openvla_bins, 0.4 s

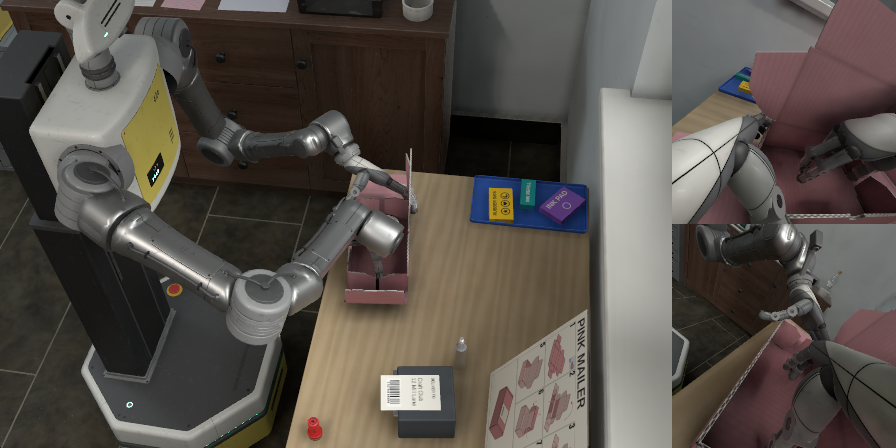R 97 69 1895, 5 64 76, 11 -76 64, 100, tips 9 -8 133, 25 112 135, 7 103 138, -11 43 71. L 92 -18 1950, -1 100 -9, -99 -2 -14, 104, tips 6 39 114, 26 -142 112, 6 -143 112, -11 -143 108. Base. Camera 2259, -6 -65 -76

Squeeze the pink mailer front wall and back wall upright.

127 113 113 128 128 128 255 128 128 128 128 128 128 128 136 126 128 128 128 128 128 128 128 128 128 255 128 127 128 128 128 128 128 128 128 128 128 128 128 128 128
